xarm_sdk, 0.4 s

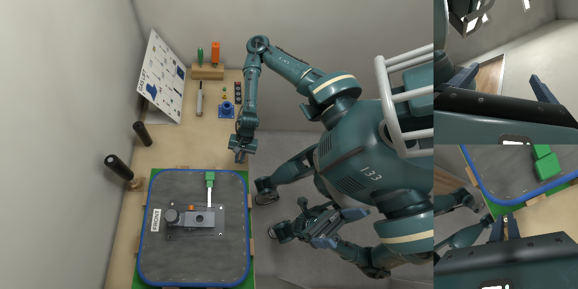R 340 -192 133, 17 30 -94, 86 -51 -1, 10. L 226 156 421, -6 11 99, 95 31 2, 110. Base. Camera 559 105 964, -16 -43 -89, -95 30 3
right.set_servo_cartesian([340.4, -192.0, 133.4, -179.5, -20.3, 58.8])
right.set_gripper_position(74)
left.set_servo_cartesian([226.1, 156.3, 420.8, 1.3, -6.9, -71.9])
left.set_gripper_position(850)
base.move(0.0, 0.0, 0.0)

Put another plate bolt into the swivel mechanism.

right.set_servo_cartesian([397.9, -94.9, 138.7, -179.0, -19.9, 32.9])
right.set_gripper_position(0)
left.set_servo_cartesian([226.1, 156.4, 420.7, 1.4, -6.8, -71.9])
